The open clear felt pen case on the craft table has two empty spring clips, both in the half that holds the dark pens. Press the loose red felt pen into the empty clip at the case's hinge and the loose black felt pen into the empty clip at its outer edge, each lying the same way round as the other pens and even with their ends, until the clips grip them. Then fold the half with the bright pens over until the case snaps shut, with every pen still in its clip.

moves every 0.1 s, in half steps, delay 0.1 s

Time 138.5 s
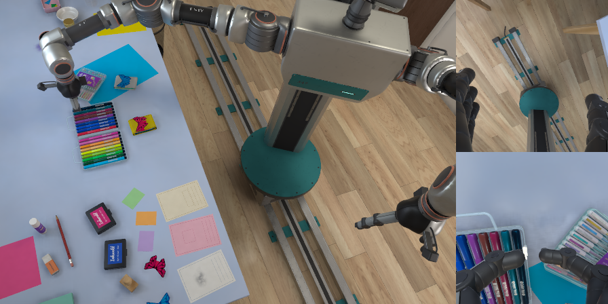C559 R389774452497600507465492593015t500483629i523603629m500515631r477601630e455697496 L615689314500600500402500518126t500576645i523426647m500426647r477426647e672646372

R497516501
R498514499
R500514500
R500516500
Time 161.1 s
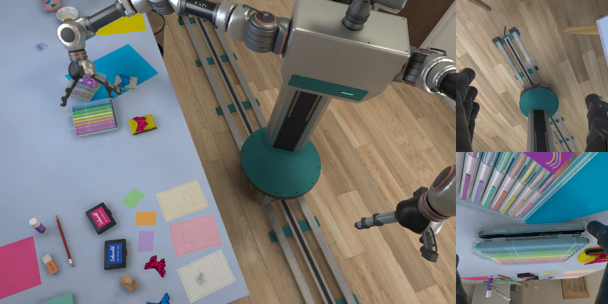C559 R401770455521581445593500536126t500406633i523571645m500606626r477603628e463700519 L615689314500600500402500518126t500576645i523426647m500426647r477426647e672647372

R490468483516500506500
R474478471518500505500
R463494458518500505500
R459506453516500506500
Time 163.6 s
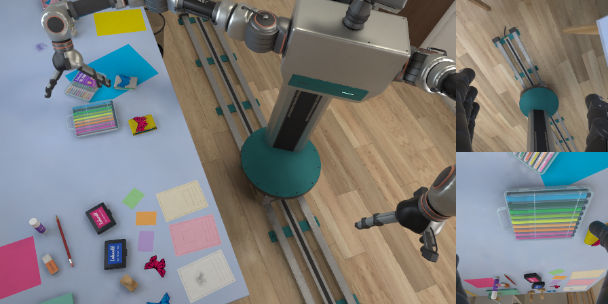C559 R397749449514591461593501535126t500406633i523573643m500606625r477603628e461693514 L615689314500600500402500519126t500576645i523426647m500426647r477426647e672647372

R535446523
R525464517
R512482508
R503496502
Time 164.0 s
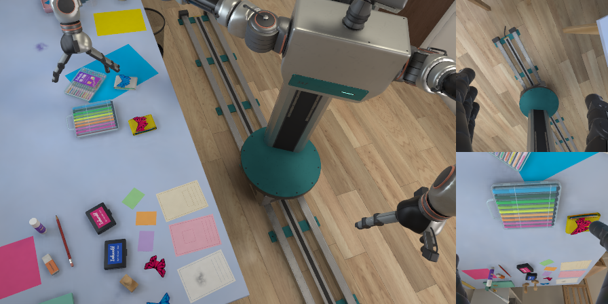C559 R405737454514591461593501536126t500406633i523573643m500606625r477603628e466689523 L615689314500600500402500518126t500576645i523426647m500426647r477426647e672647372

hold
hold
hold
hold
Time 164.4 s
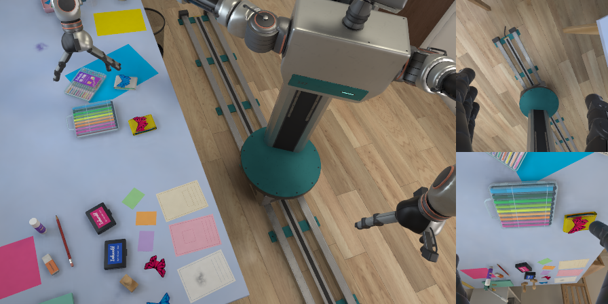C559 R406736455515591461593500536126t500406633i523573643m500606625r477603628e466689524 L615689314500600500402500518126t500576645i523426647m500426647r477426647e672647372

hold
hold
hold
hold
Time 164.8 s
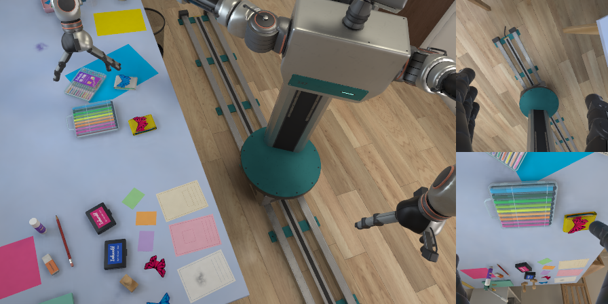C559 R406736455515591461593500536126t500406633i523573643m500606625r477603628e466689523 L615689314500600500402500518126t500576645i523426647m500426647r477426647e672647372

hold
hold
hold
hold
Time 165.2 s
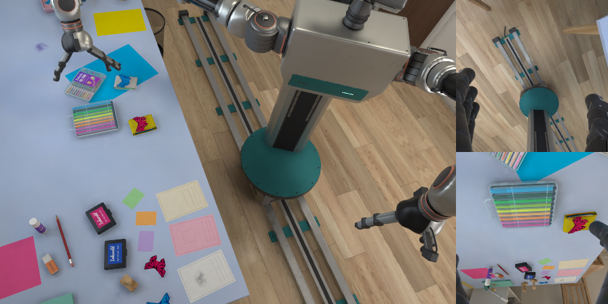C559 R406736455515591461593500536126t500406633i523573643m500606625r477603628e466689523 L615689314500600500402500518126t500576645i523426647m500426647r477426647e672647372

done
